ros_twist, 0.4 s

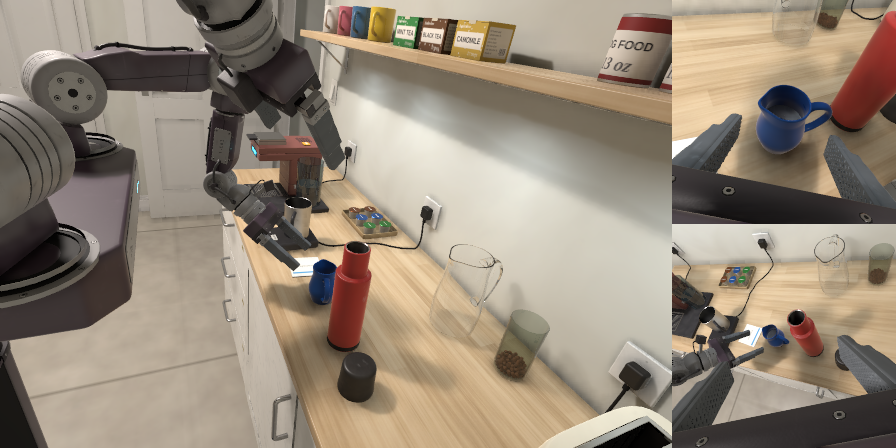R 371 -138 514, 53 43 -73, 45 -87 -19, 110. L 493 170 123, 66 -46 -60, -57 -82 0, 88. Camera 214 -605 647, 38 80 -46, 92 -38 11

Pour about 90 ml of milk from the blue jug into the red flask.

right_twist: {linear: {x: 0.001, y: -0.001, z: 0.000}, angular: {x: 0.00, y: 0.00, z: 0.00}}
right_gripper: {position: 0.110}
left_twist: {linear: {x: 0.079, y: -0.055, z: -0.097}, angular: {x: -0.03, y: -0.04, z: 0.01}}
left_gripper: {position: 0.088}
